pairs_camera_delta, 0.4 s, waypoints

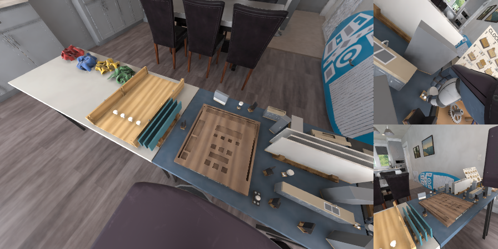R 662 369 444, 0 54 84, 54 -71 45, 20, tips 13 23 105, 20 55 105, 5 55 106, -8 34 56, -18 33 50. Base. Head 27 57. Camera 630, 0 -54 -84

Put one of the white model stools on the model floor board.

position x=+0 y=-2 z=-3 grip=-18 thumb thumb_x=+1 thumb_y=+15 thumb_z=-5 index index_x=-1 index_y=-5 index_z=-2 middle middle_x=+0 middle_y=-7 middle_z=-4 ring ring_x=+0 ring_y=+0 ring_z=-3 little little_x=+1 little_y=+0 little_z=-2 | base forward=+0 left=+0 turn_left=+0.0
